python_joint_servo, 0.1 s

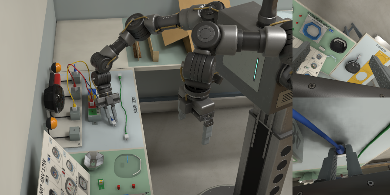R joints 56 54 -89 63 -50 33 13, 491 -405 21, 4 63 -78, -100 7 0, 18. L joints 144 20 -135 84 -78 51 139, 540 274 538, 0 0 -100, 0 100 0, 110. Torso joints 856. Base. Camera 1126 1038 1397, -38 -68 -62, -87 48 1
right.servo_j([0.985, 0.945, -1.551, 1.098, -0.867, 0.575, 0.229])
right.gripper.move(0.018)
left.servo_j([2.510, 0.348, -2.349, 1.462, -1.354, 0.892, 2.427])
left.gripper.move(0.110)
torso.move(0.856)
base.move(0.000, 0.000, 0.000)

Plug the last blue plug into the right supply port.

right.servo_j([0.984, 0.941, -1.552, 1.091, -0.866, 0.576, 0.227])
right.gripper.move(0.000)
left.servo_j([2.509, 0.346, -2.350, 1.460, -1.354, 0.893, 2.427])
